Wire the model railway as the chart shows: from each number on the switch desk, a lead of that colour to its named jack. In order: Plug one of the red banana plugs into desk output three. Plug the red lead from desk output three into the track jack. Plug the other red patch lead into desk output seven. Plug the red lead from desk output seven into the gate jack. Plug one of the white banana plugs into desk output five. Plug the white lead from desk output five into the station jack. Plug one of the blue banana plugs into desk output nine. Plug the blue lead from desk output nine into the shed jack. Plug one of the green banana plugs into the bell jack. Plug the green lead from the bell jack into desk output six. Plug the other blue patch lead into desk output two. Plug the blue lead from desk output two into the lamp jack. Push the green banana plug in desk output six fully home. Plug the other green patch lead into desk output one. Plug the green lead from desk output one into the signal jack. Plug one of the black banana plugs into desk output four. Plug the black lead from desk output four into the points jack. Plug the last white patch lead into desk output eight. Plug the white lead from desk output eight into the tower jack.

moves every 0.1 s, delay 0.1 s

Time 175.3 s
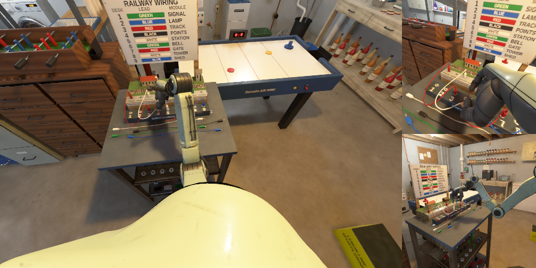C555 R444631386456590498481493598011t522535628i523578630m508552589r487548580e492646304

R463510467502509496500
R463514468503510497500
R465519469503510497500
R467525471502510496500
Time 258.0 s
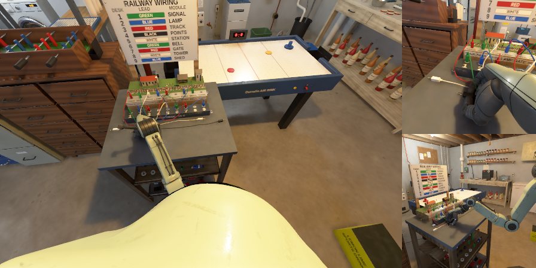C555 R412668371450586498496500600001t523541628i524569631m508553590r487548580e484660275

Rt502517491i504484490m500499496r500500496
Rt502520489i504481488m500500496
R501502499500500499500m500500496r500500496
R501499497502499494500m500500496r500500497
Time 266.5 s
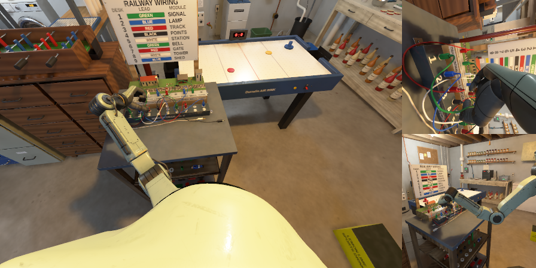C555 R430640397560575529467491594015t523532629i524579630m508553589r486548579e458640294

R496471503491506514500
R498475503491506514500
R500480503492506513500
R501489502495504508500
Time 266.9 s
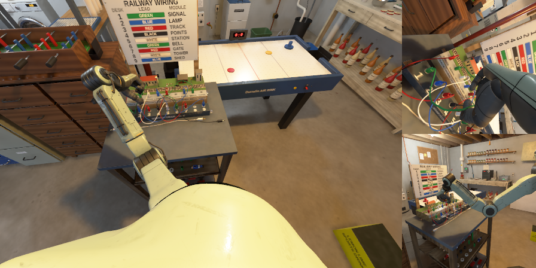C555 R427629397544589512476498597016t522532629i523581631m507553589r486548580e454629305

R500497501498501503500
hold
hold
hold
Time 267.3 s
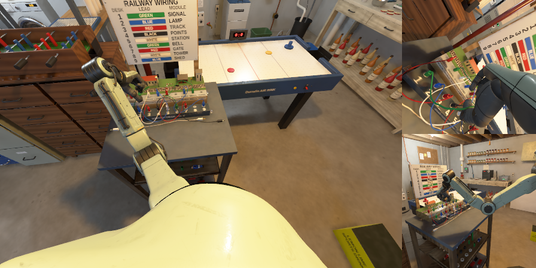C555 R427627397540591508478500598016t522532629i523581631m507553589r486548580e454626309

hold
hold
R501499500
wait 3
Rt500496500i499503500
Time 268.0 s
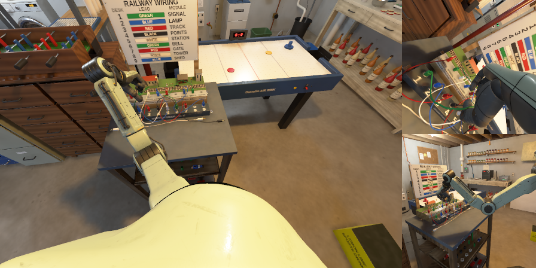C555 R427627397540591508478500598016t522532629i523581631m507553589r486548580e454626309

Rt500492501i499506500
Rt500490502i499509501
Rt496490508i498510507
Rt496490513i498507511
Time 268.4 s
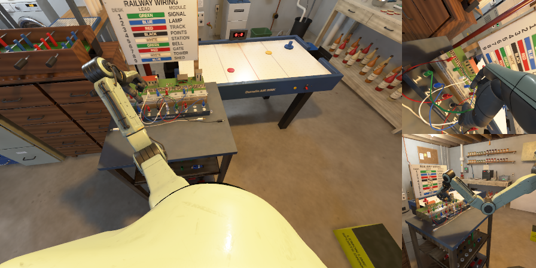C555 R427627397540591508478500598029t522523630i522589632m507553590r486548580e454626309

Rt498490515i498510516
Rt501493511i499505511
Rt503497505i500504505
Ri500502502
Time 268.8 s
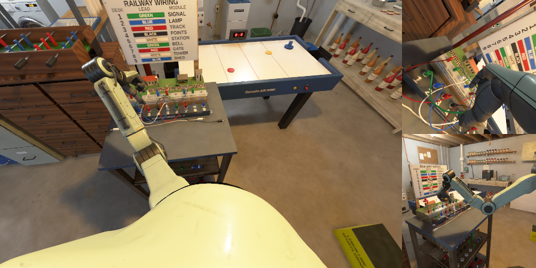C555 R427627397540591508478500598046t519511647i519601649m507553590r486548580e454626309

Rt500499501i500502501
hold
hold
R500496500
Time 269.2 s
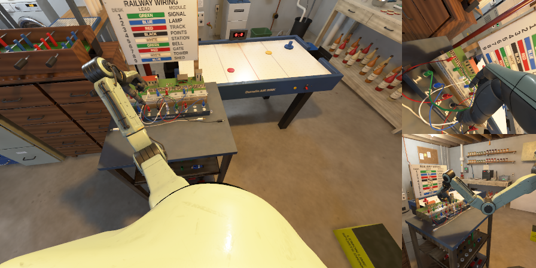C555 R427627397540591508478500598049t520510649i519603650m507553590r486548580e454626309

R500489500
R500487500
R501493500
hold
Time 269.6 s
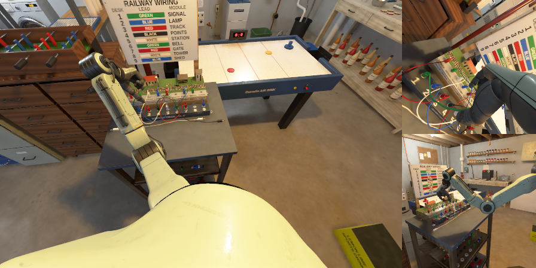C555 R427623397540591509478500598049t520510649i519602650m507553590r486548580e454624310

hold
hold
hold
R498491497497500502500t499497500i500503500
R497482493493500505500t499498500i500502500
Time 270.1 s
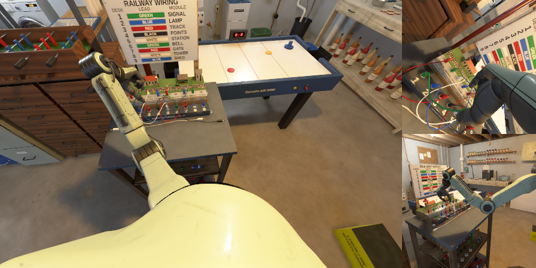C555 R427623397540591508478501598049t520510649i519603650m507553590r486548580e454624310

R497478492492500505500t500495500i500505500
R498480493492501505500i500503500
R498487495
hold
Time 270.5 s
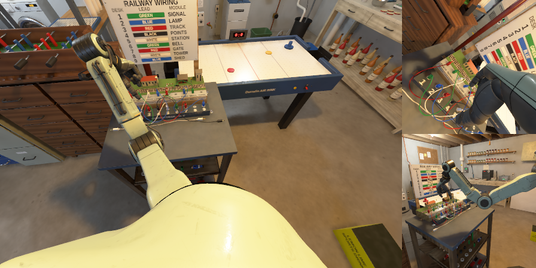C555 R426614394533595498479510597056t520505649i519607650m507553590r486548580e452616315

R500500500
hold
hold
hold
R515503499501501500500i500501500
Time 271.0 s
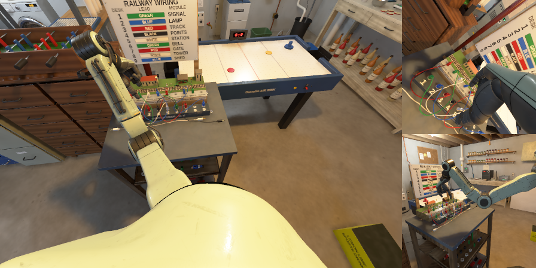C555 R426614393533595497479510597056t520505649i519607650m507553590r486548580e452615316

R532507498503501500500t500503500i500498500
R542511498505502499500t500506499i500494499
R545514498505502499500t500508495i500491493
R546515498506502499500t500510489i501490488
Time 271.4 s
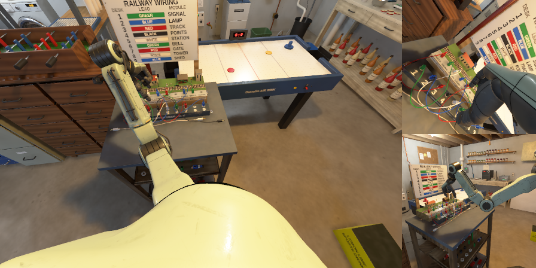C555 R437617393533594501481506598052t520508649i519605650m507553590r486548580e459623314

R546515498506502499500t501510484i502491484
R546516498506502499500i502491487
R547516498506503500500t502506491i502491493
R546516498506503500500t501508496i501491498
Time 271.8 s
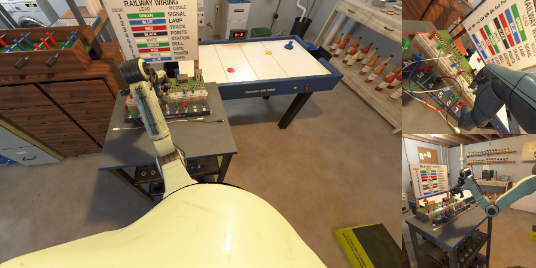C555 R461625392533594510484495599031t521521632i522589631m507553590r486548580e471636309

R545516498505502499500t501510498
R545517498503502499500t500508499i500495500
R545517498502502499500t500505499i500495500
R546518498502502498500t500500499
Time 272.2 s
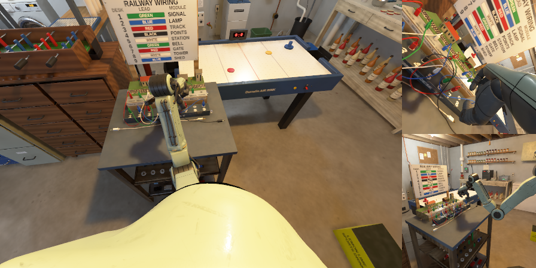C555 R481632391534593515487488599016t522532629i523580631m507553590r486548580e484646301

R545518498501502498500t500501500i500497500
R544518498499503499500t500502500i500499500
R545518499499503499500t500504500
R544520499499502498500t500501499i500497499r500501499
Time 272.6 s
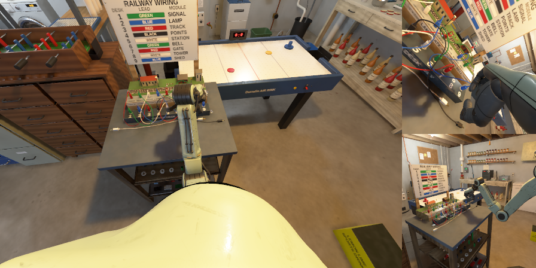C555 R502640391536592514490488599012t522534629i523578631m507553589r486548580e494651295

R544520498498502498500t501500500i500499500r500501500
R543521498498502498500i500499499
R541523498500502499500t500501501i500501500
R535525498501502499500
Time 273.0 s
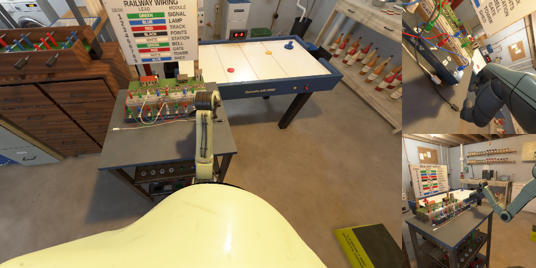C555 R521649390539592511493491599011t523534629i523577630m507553589r486549580e503655290

R526523499501502498500
R513514500
hold
R500500500
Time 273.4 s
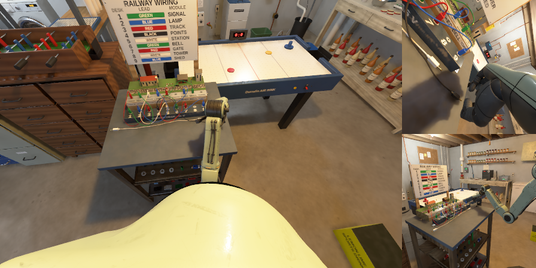C555 R531657389540591511495490599011t522535629i524577630m507553590r486549580e506657284

hold
R499501500t500501499i500499500
R496508501500497500500t500502499i500498499m500500499r500500499
R494516501500494500500t500501500i500499500m501500500r500499500
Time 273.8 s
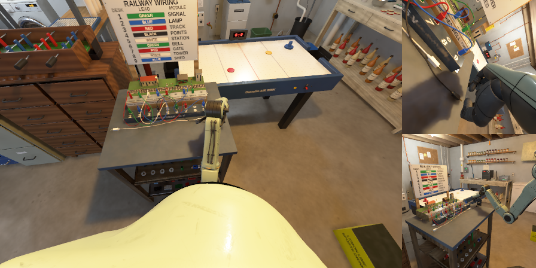C555 R530658389540591512494490599010t522536629i524577630m507553589r486549580e506658284

R495519501500494500500t500501499i500498499
R497517500500494500500t500500501i500500501m500500501
R499513500501494500500t500499500
R500509499501496501500t500499500i500501500
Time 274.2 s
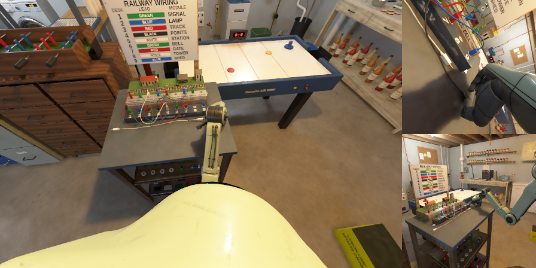C555 R528666390539591515485490598008t522537629i524576631m508553590r486548580e506659280

R501505493500498500500
R502501488500499500500
R502500489
R502500494500500499500
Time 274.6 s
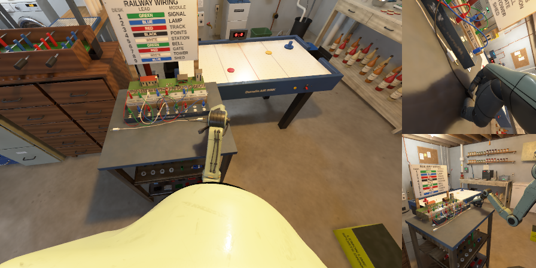C555 R529667387538591517482490598009t522536628i524576630m508553590r486548580e507661276

R500500499499501493500
R498501501499502487500
R498501502500502484500
R498501502500502483500
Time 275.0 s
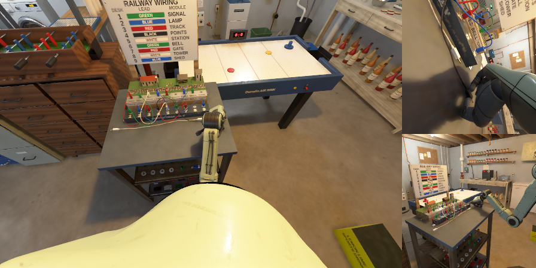C555 R529667386550585515482493598009t522536628i524576630m508553590r486548580e505662274

R498502502499503483500t500500501
R499502501499503483500
R499502502499502483500
R499502502499501484500
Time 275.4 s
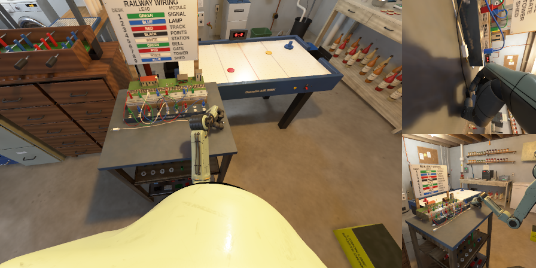C555 R530667387571569512485498599009t522536628i524576630m508553590r486548580e501662273

R499502501500501490500
Ri500501501
Rt501500500
Rt501501500i500499501
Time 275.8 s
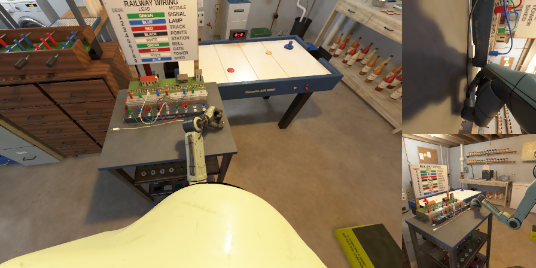C555 R530667387579560511486500599009t522536629i524576630m508553590r486548580e499662273

Rt500504500i500496501
hold
Ri500495500
Rt501502500i501494500
hold
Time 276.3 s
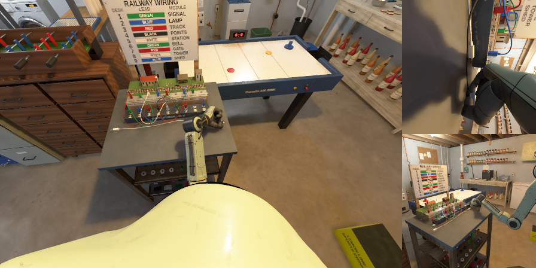C555 R530666387579560511486500599004t522540629i524573631m508553590r486548580e499662273

Rt500503500i501494500
Rt500504500i501494500
Rt500502498i501496498
Rt501510494i502489493m500500497r500501497
